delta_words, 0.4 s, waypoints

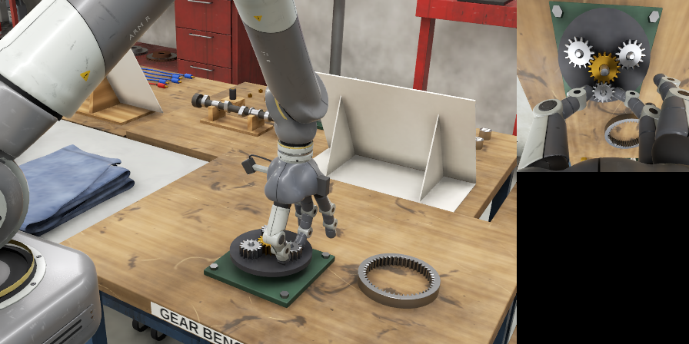R 67 585 957, 0 100 0, 56 0 83, 33, tips 0 -29 175, 30 94 176, 0 28 178, -30 94 177. Base. Camera 1500, 0 42 91, 100 -1 0

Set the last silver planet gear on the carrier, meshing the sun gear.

R right 0 tipaway 0 open 82t500444504i500497502m500551505r500497501 B500500500
